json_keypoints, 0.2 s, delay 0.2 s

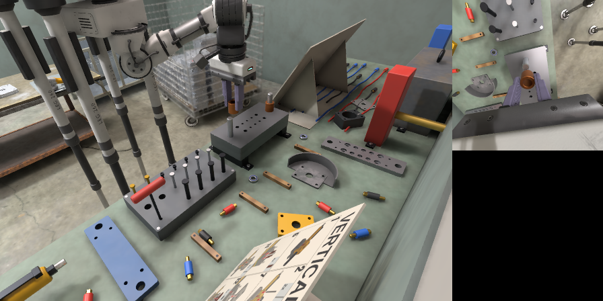R 673 -88 1022, 0 0 -100, -97 25 0, 27. Base. Camera 964 -620 1343, -41 67 -62, 87 48 -5
{"arm": {"points": [672.9, -88.1, 1142.3, 695.5, -93.6, 1022.2, 649.7, -81.9, 1022.4]}, "base": [0.0, 0.0, 0.000]}

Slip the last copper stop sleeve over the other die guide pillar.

{"arm": {"points": [670.1, -97.8, 1138.8, 689.9, -102.7, 1018.8, 649.9, -92.4, 1018.9]}}
